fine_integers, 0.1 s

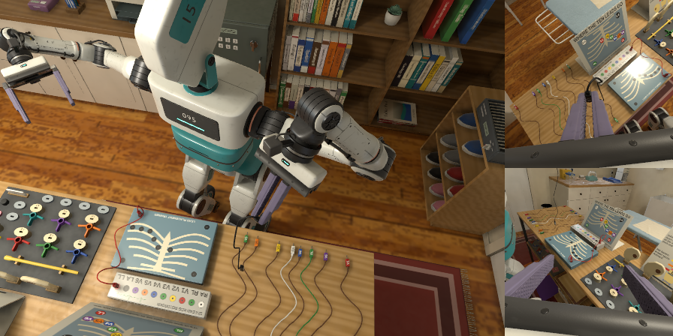R 309 -431 353, 42 79 -44, 88 -47 0, 128. L 373 353 511, 48 -14 -87, -29 -96 0, 11. Base. Camera 639 459 1145, -48 -24 -84, -47 88 2
30926,-43149,35253,-19562,-11749,-12192,12800,37279,35338,51068,29351,-4313,7886,1080,0,0,0

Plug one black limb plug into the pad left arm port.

30928,-43119,35272,-19567,-11753,-12191,12800,37199,35391,50974,29373,-4316,7802,0,10,-9,-3
